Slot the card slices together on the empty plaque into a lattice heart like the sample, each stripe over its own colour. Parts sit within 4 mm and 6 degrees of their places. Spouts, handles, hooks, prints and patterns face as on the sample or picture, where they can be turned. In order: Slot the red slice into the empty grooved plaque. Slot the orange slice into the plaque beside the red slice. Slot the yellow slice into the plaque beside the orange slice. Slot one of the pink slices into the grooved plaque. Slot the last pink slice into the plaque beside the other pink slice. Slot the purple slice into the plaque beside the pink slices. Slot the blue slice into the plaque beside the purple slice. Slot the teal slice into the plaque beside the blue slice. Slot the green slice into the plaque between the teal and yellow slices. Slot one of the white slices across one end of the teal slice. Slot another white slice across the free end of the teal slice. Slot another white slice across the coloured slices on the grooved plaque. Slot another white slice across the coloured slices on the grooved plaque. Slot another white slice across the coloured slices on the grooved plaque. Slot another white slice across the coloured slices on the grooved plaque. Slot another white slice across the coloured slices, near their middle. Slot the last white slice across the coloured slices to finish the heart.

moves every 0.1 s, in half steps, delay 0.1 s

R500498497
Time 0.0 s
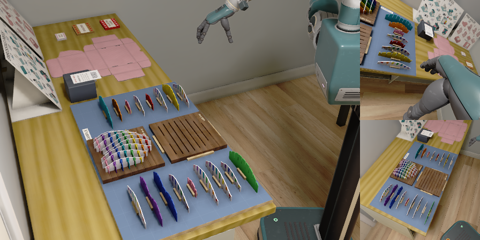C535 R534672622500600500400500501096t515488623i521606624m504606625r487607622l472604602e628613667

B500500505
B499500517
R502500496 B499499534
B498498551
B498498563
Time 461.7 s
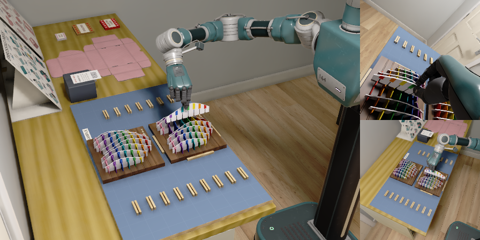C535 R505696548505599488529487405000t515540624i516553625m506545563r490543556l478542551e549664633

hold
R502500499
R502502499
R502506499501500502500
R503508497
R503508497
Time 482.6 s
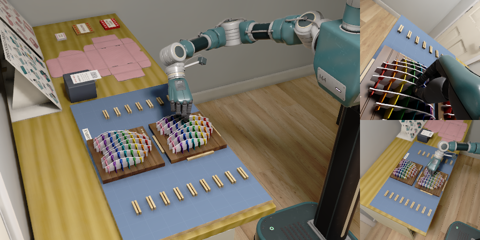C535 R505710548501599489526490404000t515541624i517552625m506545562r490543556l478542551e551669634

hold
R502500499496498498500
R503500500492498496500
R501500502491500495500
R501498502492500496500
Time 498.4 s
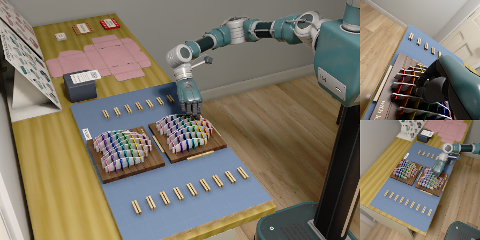C535 R515713553509599487529485405000t515542624i516553625m507545563r490543556l478541551e556669639

hold
Rt501507498i501493498
R502500499t501500500i500499500
Rt500499500i500501500
R503500497t500498500i500501500
Rt500498500i500502500
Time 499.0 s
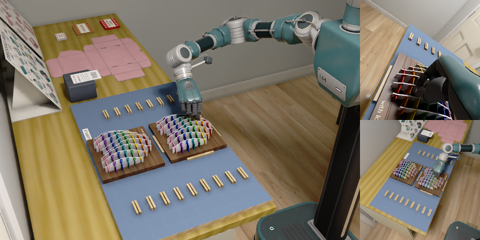C535 R515713553509599487528485405000t515540625i516555626m507545563r490543556l478541551e556669639

R504498499t500497500i500503500
Rt500497499i500504499
R503496497t500497500i500502500m500500502r500499502l500499501
Rm500498504r500500504
R503498497501500502500m500499507r500499503l501498505
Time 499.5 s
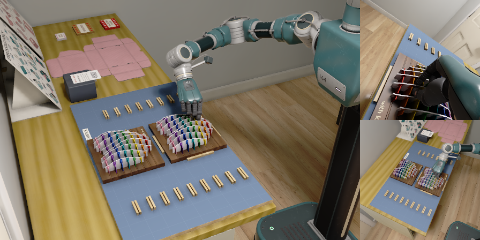C535 R515712552509599487528485405000t515536624i516559626m507545564r490542557l478541552e556669639

Rt500499500m500500504r500499506l501499504
R502496499i499500500m500500503
R502490499m500500502r500499505l500500502
R502480499t500498500i499502500l500500502
R503462497m500500502
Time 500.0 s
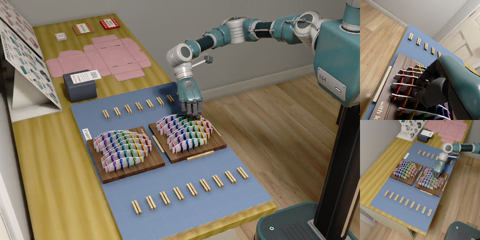C535 R515711552508599488528486405001t515535624i516559626m507543570r490541564l478539557e556669639

R497446497500498500500m500500502r500500501l501500502
R470450488496486498500m499500502
R447466479491476495500m499500502
R457484478493480495500m500500502l500500501
hold
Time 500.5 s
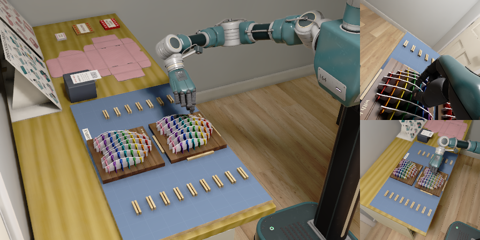C535 R507701550512598485538481410004t515533624i515560626m506544573r490540566l479539559e550669633

hold
hold
hold
hold
hold
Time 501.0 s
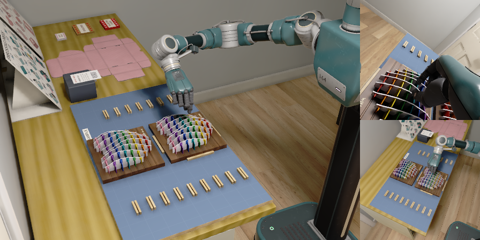C535 R507701549512598485540482410004t515533624i515560626m507544574r490540566l478539559e548670630

R502500496
hold
R502500499
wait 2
Rt505501500i500502500m500500501
Rt528513497i499523501m499502517r500499507l500500501
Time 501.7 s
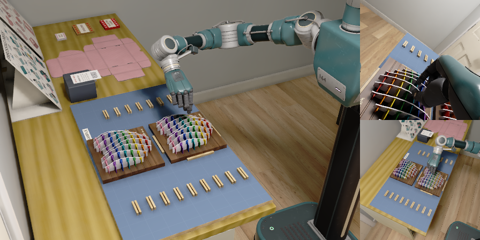C535 R507701549512598485540482410004t515533624i515560626m507544574r490540566l478539559e548670630

Rt545530484i501554493m497527544r499507532l500500516
Rt545546468i505569479m495579544r495547553l493522541
Rt521553458i508554475m496605509r493592533l483565537
Rt498544462i509532478m501582484r494592502l479577512
Rt487527478i507514488l486559488
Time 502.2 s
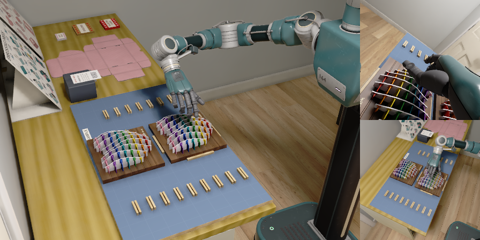C535 R507701549512598485540482410030t569577596i519629610m502615625r486583621l473561601e548670630

Rt491510493i503502499m503507493l496524486
Rt498494506i495478518m500478515r500495504l500505496
Rt495479512i491445529m499428518r502454517l503479512
Rt485465512i492425523m501400485r506412498l511442510
Rt472456503i498431508m503420456r507414460l517425480
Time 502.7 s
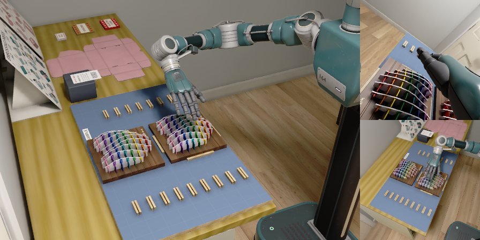C535 R507701549512598485540482410011t557595582i520619618m503623622r483625613l460614594e548670630

Rt472461495i500458498m503463454r505449451l514444461
Rt480476496l509479463
Rt491489496i500494498m500499492l504497482
Rt495497497r500500494l501500493
R504506502498498501500t497498497i501497499
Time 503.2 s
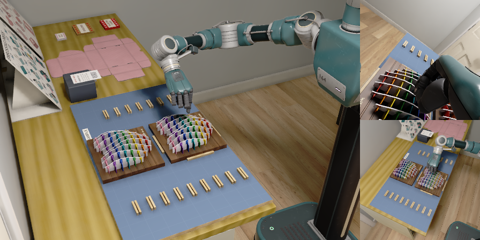C535 R507701549512598485540482410000t524546584i517551626m506543576r490540571l477539563e548670630

R503522507
R502528509i500501500
R501522504t499501499r500500499
R503512500i499502501
Rt500501499i499502501
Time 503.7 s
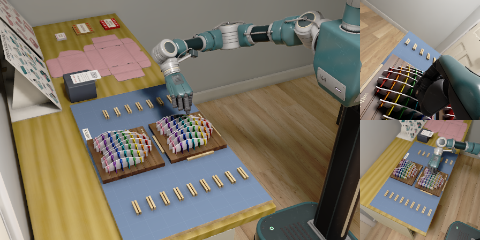C535 R507706550512598485540481411000t521543581i518546624m506543574r490540567l478539560e549672630

R502500499
hold
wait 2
R504498499
hold
hold
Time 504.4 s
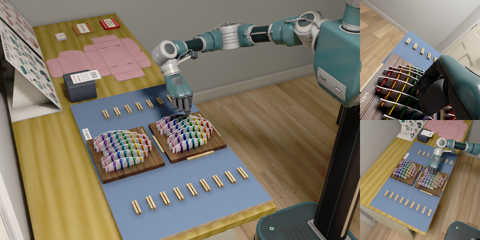C535 R507706550512598485540481411000t521544580i517547624m506543574r490540566l478539560e549672630

R503498500
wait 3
R505498496
R505500493
R507500492
R507502492
hold
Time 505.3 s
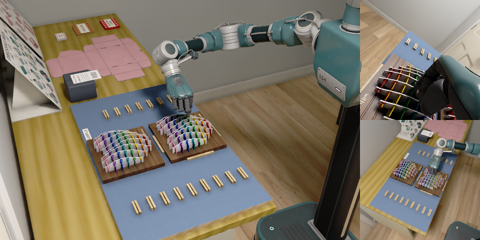C535 R507707550512598485540481411000t521544580i517547624m506543574r490540566l478539560e549672630

R503504497
R502504499
R502504499
R502502499
R502502499
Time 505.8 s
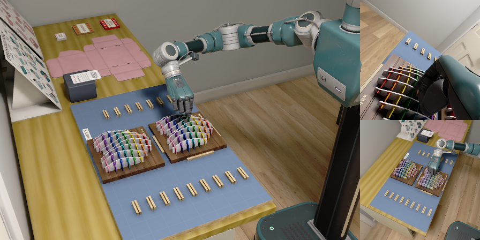C535 R507708549512598485540481411000t521544580i517547624m506543574r490540566l478539560e549672630

R502502499
hold
R503502500
hold
R503502500
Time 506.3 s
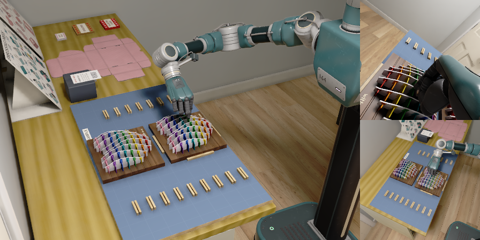C535 R507708549512598485540481411000t521544580i517547624m506543574r490540566l478539560e549673630

R502502499
R502504499
R500504497i500502501
R503504497
R504504499
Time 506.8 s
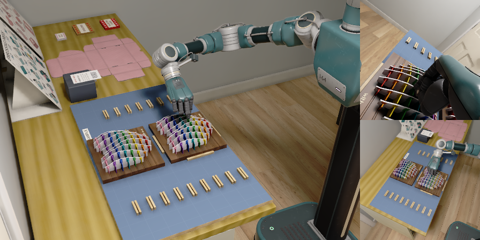C535 R507709549512598485540481411000t521544580i517547624m506543574r490540566l478539560e549673630

hold
R504504499
R504506499
Ri499502501
hold
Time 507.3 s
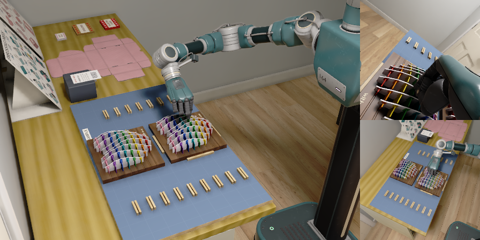C535 R507709549512598484540481411000t521544580i518547624m506543574r490540566l478539560e549673630

R502504499i499503501
hold
Ri499504501
hold
R503502497
